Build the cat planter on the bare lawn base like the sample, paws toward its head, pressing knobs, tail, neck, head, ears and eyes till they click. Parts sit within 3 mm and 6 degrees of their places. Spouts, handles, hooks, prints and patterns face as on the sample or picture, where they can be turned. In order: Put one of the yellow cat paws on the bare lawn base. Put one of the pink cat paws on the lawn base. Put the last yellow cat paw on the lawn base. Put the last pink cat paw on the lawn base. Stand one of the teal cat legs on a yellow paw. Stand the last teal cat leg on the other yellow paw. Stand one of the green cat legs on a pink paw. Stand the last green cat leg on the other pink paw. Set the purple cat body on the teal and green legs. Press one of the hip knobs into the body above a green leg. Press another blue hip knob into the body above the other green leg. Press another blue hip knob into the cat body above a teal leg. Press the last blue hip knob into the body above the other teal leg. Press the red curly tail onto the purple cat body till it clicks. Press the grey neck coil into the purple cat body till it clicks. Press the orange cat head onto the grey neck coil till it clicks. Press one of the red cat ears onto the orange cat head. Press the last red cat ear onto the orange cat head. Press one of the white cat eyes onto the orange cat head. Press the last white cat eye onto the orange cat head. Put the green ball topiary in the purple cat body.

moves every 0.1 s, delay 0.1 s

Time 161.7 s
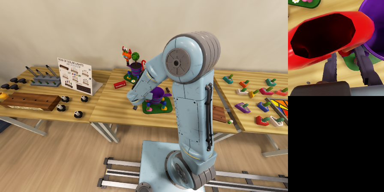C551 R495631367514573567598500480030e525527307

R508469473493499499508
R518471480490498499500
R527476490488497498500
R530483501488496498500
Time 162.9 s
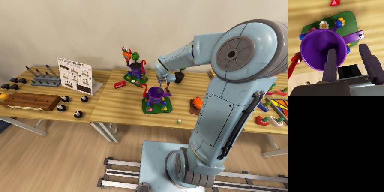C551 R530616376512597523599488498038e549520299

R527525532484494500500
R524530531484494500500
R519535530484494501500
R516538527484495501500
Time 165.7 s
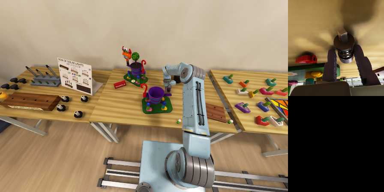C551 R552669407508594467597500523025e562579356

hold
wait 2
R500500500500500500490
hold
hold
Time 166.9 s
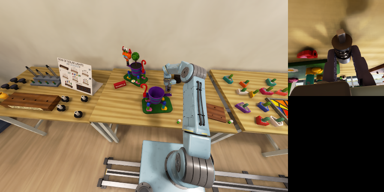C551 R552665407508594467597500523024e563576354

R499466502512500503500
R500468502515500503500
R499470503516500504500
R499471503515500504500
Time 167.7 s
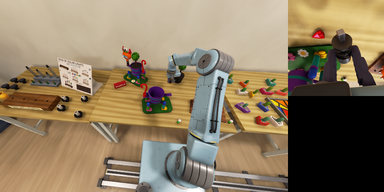C551 R551640409500600499597500522024e568552339

hold
hold
hold
B500507500
B500518500
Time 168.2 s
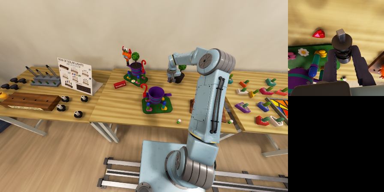C551 R551639409500600500597500523024e568551338

B500531500
B500543500
B499552500
B499557500
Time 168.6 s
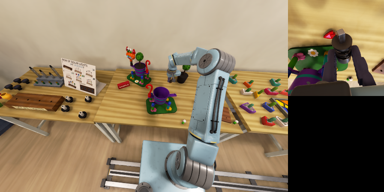C551 R551640409500600500597500523024e568551338

B500560500
B500561500
B499557500
B499552500
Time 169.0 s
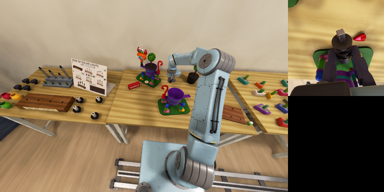C551 R551639409500600499597500523024e569551338

B500543500
B500532500
B500520500
B500508500
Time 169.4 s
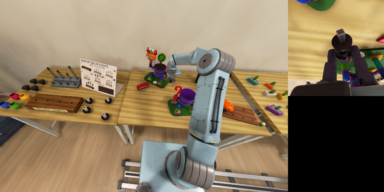C551 R551639409500600499597500523024e569551338

hold
hold
hold
hold
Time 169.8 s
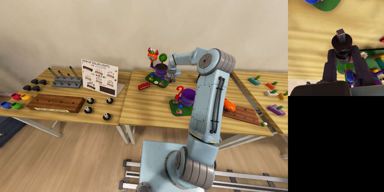C551 R551639409500600500597500523024e568551338

hold
R503489497502498501500
R507479495504496503500
R511474491507493507500
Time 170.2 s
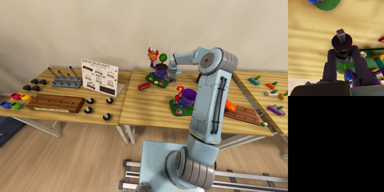C551 R552636408499600502597500525024e569550337

R513477490509490510500
R516480487510488510500
R519484485510488510500
R520488483510488511500
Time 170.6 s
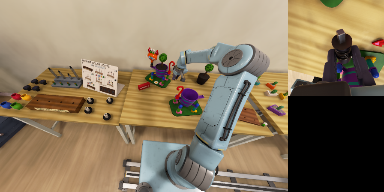C551 R558627404484598514591509540024e579542326

R521490482511488511500
R521493482511488510500
R522495482510488510500
R523497482510488511500
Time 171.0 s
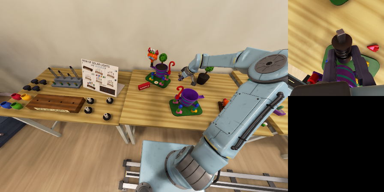C551 R568623396466591525580514558024e596541312

R522497481510488511500e549522470
R522497481510487511500
R522498481511488511500
R521499481511488511500
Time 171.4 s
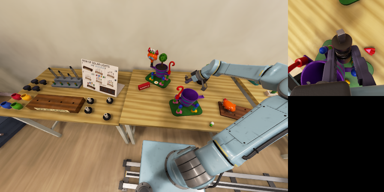C551 R577621388447579530565516574024e616549299

R522499480510488511500
R522499481510488510500
R522500480510488511500
R521500480510488511500
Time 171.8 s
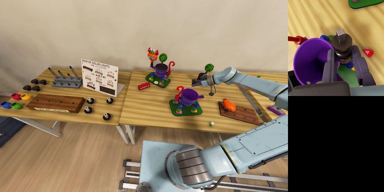C551 R587620379430564531549512586024e632564287

R522501480511488511500
R522502480511488510500
R522504481510488510500
R521509481510488511500
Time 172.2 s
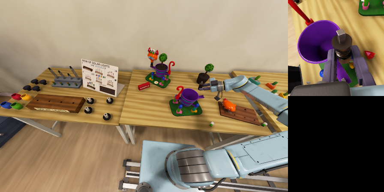C551 R597621370416547526531503595024e643581277

R519514482509489510500
R514518487506492506500
R507519494503496502500
R502513498
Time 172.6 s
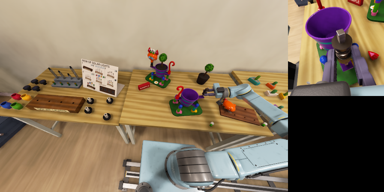C551 R605627364408534519518495598024e647597274

hold
hold
hold
R499499502
R499498504
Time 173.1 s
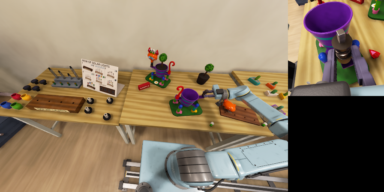C551 R605629364408534519518494598024e648599273

R500499503
R500501501
R500503500
R500503500
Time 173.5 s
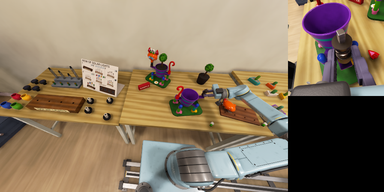C551 R605629365408534519518494598024e648599275

R500503500
R500503500
hold
R500501500
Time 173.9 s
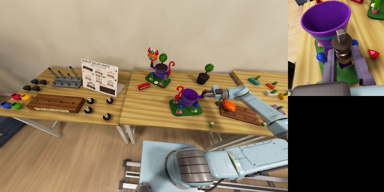C551 R605630365408534519518494598024e648600275

hold
hold
R499503500500500501500
R499506500
R499507501499501501500
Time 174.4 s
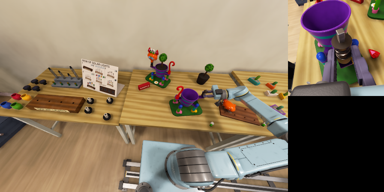C551 R605631365408534519518494598024e648601275

R499506500
R499506500
R499505501
R499506501
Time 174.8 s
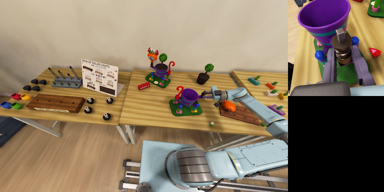C551 R605633365408533519519495598024e648602274

R499506501
R498507501
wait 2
R498503500
R498500499500500499510
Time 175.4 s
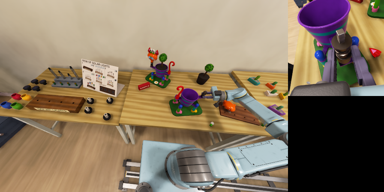C551 R605634365407532520519495598024e648603275

R499500499500500499506
hold
hold
hold
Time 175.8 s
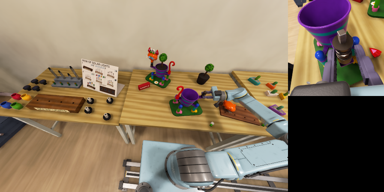C551 R605633364408533520519495598030e648602274

hold
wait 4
R500500498
R500500497
hold
